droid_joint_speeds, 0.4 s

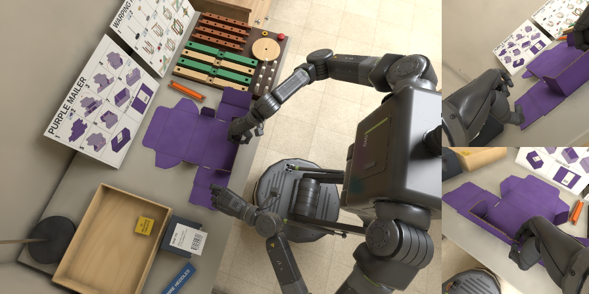R joints 42 30 -60 107 38 -69 62, 428 -23 39, -21 32 -92, 97 16 -16, 0, tips 18 36 105, 20 51 106, 7 46 62, -11 44 56, -22 42 51. L joints 15 58 -45 126 -9 -44 66, 443 200 88, 48 -12 -87, -84 21 -50, 29, tips 16 -16 107, 16 -77 108, 6 -43 74, -10 -40 66, -21 -39 60. Torso joints 323. Base. Camera 400 316 999, 9 -30 -95, -95 -30 0

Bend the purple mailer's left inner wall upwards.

[0.15, 0.03, 0.03, 0.14, 0.13, -0.18, 0.07, 1.00, 0.000, 0.000, 0.000, 0.000, 0.000, 0.000, 0.000, 0.000, 0.000, 0.000, 0.000, 0.000, 0.000, 0.000, 0.000, -0.38, -0.19, 0.07, -0.27, -0.57, 0.24, 0.26, 0.70, 0.000, 0.000, 0.000, 0.000, 0.000, 0.000, 0.000, 0.000, 0.000, 0.000, 0.000, 0.000, 0.000, 0.000, 0.000, 0.002, 0.000, 0.000, 0.000]
